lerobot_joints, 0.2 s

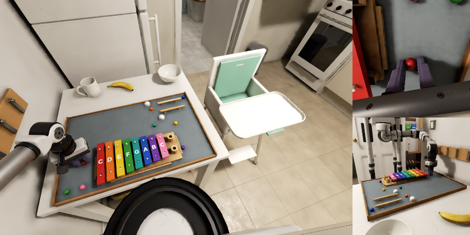R joints -102 96 107 112 91 72 146, 543 336 32, -1 0 -100, -41 91 0, 22. Torso joints 610. Base. Camera 245 -11 645, 61 -9 -79, -14 -99 0
{"j1.pos": -101.5, "j2.pos": 95.8, "j3.pos": 107.1, "j4.pos": 111.8, "j5.pos": 90.7, "j6.pos": 72.3, "j7.pos": 146.2, "grip.pos": 20, "t1.pos": 610.3, "forward.pos": 0.0, "left.pos": 0.0, "turn_left.pos": 0.0}

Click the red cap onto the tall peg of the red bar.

{"j1.pos": -101.5, "j2.pos": 95.8, "j3.pos": 107.1, "j4.pos": 111.8, "j5.pos": 90.7, "j6.pos": 72.3, "j7.pos": 146.2, "grip.pos": 0, "t1.pos": 610.4, "forward.pos": -0.1, "left.pos": 0.0, "turn_left.pos": 0.0}
